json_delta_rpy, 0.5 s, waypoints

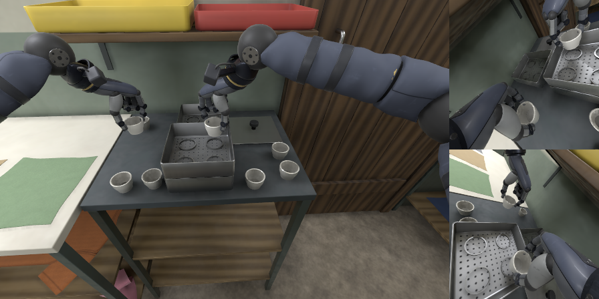R 586 28 133, 0 0 -100, 67 75 0, 28, tips 15 17 124, 15 74 126, 6 44 64, -10 42 57, -22 41 52. L 615 255 120, 0 0 -100, -83 56 0, 27, tips 15 -17 124, 15 -73 126, 6 -45 64, -10 -43 57, -22 -41 52. Base. Head 0 40. Camera 135 0 418, 77 0 -64, 0 -100 0

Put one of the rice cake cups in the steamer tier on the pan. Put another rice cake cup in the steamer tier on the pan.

{"right": {"position": {"x": -0.1, "y": 0.8, "z": -14.9}, "rotation": {"roll": 0.1, "pitch": -0.1, "yaw": 0.0}, "grip": 0.13, "thumb": {"thumb_x": 0.9, "thumb_y": 8.0, "thumb_z": -1.0}, "index": {"index_x": 1.6, "index_y": -9.0, "index_z": -1.3}, "middle": {"middle_x": 0.0, "middle_y": 0.0, "middle_z": 0.1}, "ring": {"ring_x": -0.1, "ring_y": 0.1, "ring_z": 0.1}, "little": {"little_x": 0.7, "little_y": -0.8, "little_z": -0.4}}, "left": {"position": {"x": -9.8, "y": 4.9, "z": 13.2}, "rotation": {"roll": 0.0, "pitch": 0.3, "yaw": -2.6}, "grip": 0.12, "thumb": {"thumb_x": 1.2, "thumb_y": -8.6, "thumb_z": -1.0}, "index": {"index_x": 0.8, "index_y": 8.3, "index_z": -1.3}, "middle": {"middle_x": 0.0, "middle_y": 0.5, "middle_z": -0.6}, "ring": {"ring_x": -0.1, "ring_y": 0.3, "ring_z": -0.1}, "little": {"little_x": 0.4, "little_y": 0.0, "little_z": 0.1}}, "base": {"forward": 0.2, "left": 0.0, "turn_left": 0.0}, "head": {"pan": 0.1, "tilt": 0.0}}
